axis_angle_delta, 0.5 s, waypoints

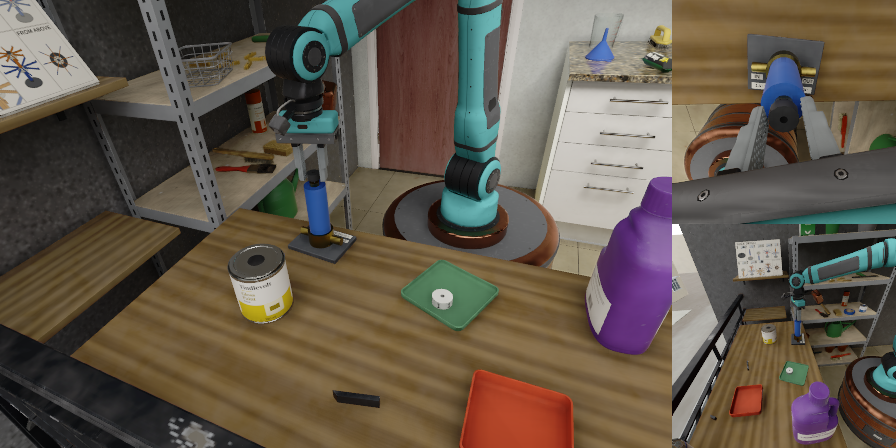R 604 -298 177, 0 0 -100, 10 -100 0, 32. Camera 1254 -1 542, -76 -31 -57, -31 95 -9

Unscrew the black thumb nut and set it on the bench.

position: 0.0 0.0 0.0; rotation: 0.00 0.00 -1.00 17.6; gripper: 2.1
